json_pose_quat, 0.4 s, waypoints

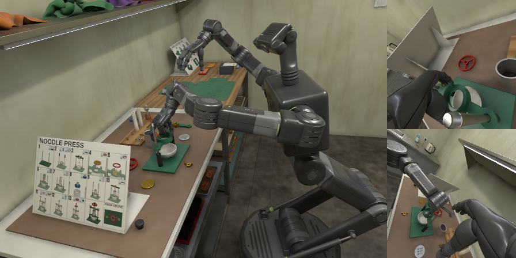R 439 -239 384, 22 19 -96, 71 64 29, 96, tips 15 -12 123, 21 106 124, 4 106 125, -13 107 122, -28 104 102. L 593 -56 135, -2 2 -100, -80 -61 0, 73, tips 15 -2 125, 23 -90 125, 5 -90 126, -10 -43 56, -22 -42 51. Base. Camera 352 997 736, 8 -87 -48, -99 -4 -10
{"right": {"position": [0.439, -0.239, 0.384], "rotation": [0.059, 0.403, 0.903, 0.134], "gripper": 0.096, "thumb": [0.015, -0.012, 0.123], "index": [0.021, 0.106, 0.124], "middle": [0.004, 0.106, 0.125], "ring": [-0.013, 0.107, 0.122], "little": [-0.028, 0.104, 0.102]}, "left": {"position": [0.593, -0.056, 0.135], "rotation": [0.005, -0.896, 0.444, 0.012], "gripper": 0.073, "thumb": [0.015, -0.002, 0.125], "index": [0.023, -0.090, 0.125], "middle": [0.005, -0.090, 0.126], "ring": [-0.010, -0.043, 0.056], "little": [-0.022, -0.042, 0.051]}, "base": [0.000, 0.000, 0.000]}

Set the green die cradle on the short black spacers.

{"right": {"position": [0.439, -0.239, 0.385]}, "left": {"position": [0.593, -0.056, 0.113], "rotation": [0.005, -0.896, 0.445, 0.012], "thumb": [0.015, -0.001, 0.124], "index": [0.024, -0.091, 0.125], "middle": [0.006, -0.091, 0.126], "ring": [-0.011, -0.044, 0.055]}}
